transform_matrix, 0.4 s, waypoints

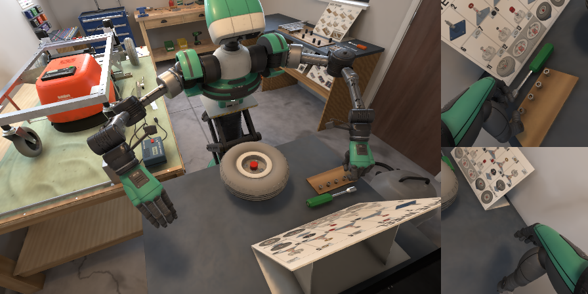R 583 -436 194, 0 0 -100, 89 46 0, 95, tips 15 -8 124, 21 102 126, 4 102 125, -12 103 122, -27 100 104. L 621 229 43, 1 0 -100, -90 44 -1, 9, tips 17 -30 106, 18 -64 108, 6 -43 74, -10 -40 66, -21 -39 60. Base. Camera 939 -349 690, -70 20 -69, 34 94 -7
right matrix: -0.462 0.887 0.002 0.583 0.887 0.462 0.001 -0.436 0.000 0.003 -1.000 0.194; gripper: 0.095; thumb: 0.015 -0.008 0.124; index: 0.021 0.102 0.126; middle: 0.004 0.102 0.125; ring: -0.012 0.103 0.122; little: -0.027 0.100 0.104
left matrix: -0.439 -0.899 0.006 0.621 -0.899 0.439 -0.003 0.229 0.000 -0.007 -1.000 0.043; gripper: 0.009; thumb: 0.017 -0.030 0.106; index: 0.018 -0.064 0.108; middle: 0.006 -0.043 0.074; ring: -0.010 -0.040 0.066; little: -0.021 -0.039 0.060
base: 0.000 0.000 0.000

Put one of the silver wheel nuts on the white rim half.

right matrix: -0.462 0.887 0.002 0.583 0.887 0.462 0.001 -0.436 0.000 0.002 -1.000 0.194; thumb: 0.015 -0.009 0.124; index: 0.021 0.102 0.125; little: -0.028 0.102 0.104
left matrix: -0.439 -0.898 0.006 0.621 -0.898 0.439 -0.003 0.229 0.000 -0.007 -1.000 0.043; gripper: 0.032; thumb: 0.018 -0.011 0.124; index: 0.015 -0.089 0.126; ring: -0.010 -0.040 0.065; little: -0.022 -0.039 0.059
